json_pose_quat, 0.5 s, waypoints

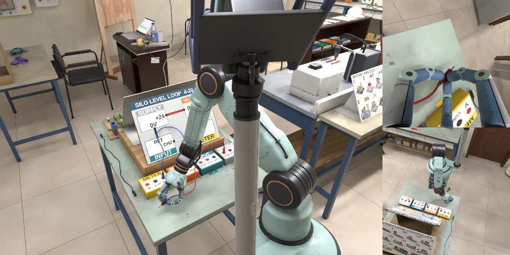R 349 250 52, -9 58 -81, 80 53 29, 9, tips 0 -13 133, 9 6 131, -11 9 133. Base. Camera -372 534 907, 73 -42 -54, -52 -86 -2
{"arm": {"position": [0.349, 0.250, 0.052], "rotation": [0.178, -0.412, -0.857, -0.254], "gripper": 0.009, "thumb": [0.000, -0.013, 0.133], "index": [0.009, 0.006, 0.131], "middle": [-0.011, 0.009, 0.133]}, "base": [0.000, 0.000, 0.000]}

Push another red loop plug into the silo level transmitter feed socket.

{"arm": {"position": [0.360, 0.216, 0.124], "rotation": [0.085, -0.383, -0.908, -0.148], "gripper": 0.000, "thumb": [0.000, -0.008, 0.130], "index": [0.009, 0.005, 0.131], "middle": [-0.007, 0.001, 0.128]}}
